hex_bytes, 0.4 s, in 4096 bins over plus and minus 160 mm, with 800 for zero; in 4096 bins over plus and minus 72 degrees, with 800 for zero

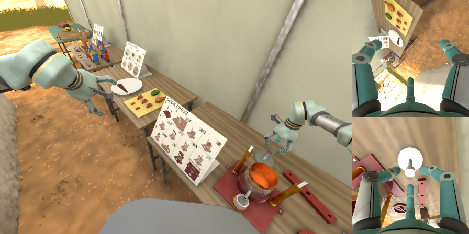R 511 601 414, 0 100 0, 96 0 -29, 49, tips 0 -33 146, 28 16 146, -28 16 147. L -293 295 431, -11 74 66, 15 67 -73, 130, tips 0 74 147, 63 -36 147, -63 -36 147. Base. Head 6 44. Camera 738, 0 69 72, 100 0 0

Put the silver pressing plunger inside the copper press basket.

7B181E8BB800800800A6C8008008008008008008008008008037FE803800800800147800800800800800800800800800800800800800800
